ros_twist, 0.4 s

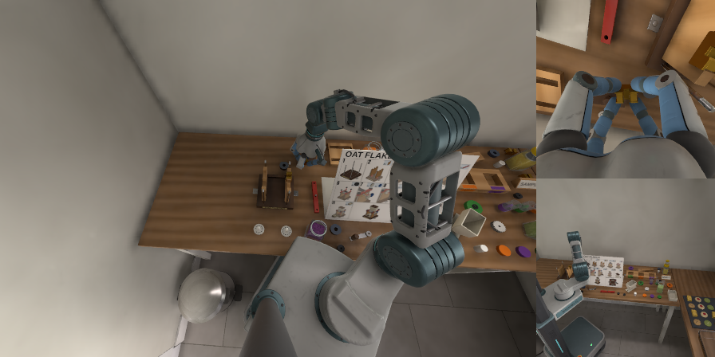R 439 320 96, -1 3 -100, -6 100 3, 26, tips 0 -22 157, 25 0 157, 0 23 157, -24 0 157. Base. Head 34 62. Camera -7 199 758, 39 26 -88, 56 -83 0

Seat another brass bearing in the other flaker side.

twist: {linear: {x: -0.003, y: 0.001, z: 0.185}, angular: {x: 0.10, y: 0.03, z: 0.71}}
gripper: {position: 0.011}
thumb: {thumb_x: 0.000, thumb_y: 0.000, thumb_z: 0.000}
index: {index_x: 0.000, index_y: 0.000, index_z: 0.000}
middle: {middle_x: 0.000, middle_y: 0.000, middle_z: 0.000}
ring: {ring_x: 0.000, ring_y: 0.000, ring_z: 0.000}
cmd_vel: {linear: {x: 0.000, y: 0.000}, angular: {z: 0.000}}
head: {pan: 0.00, tilt: 0.00}
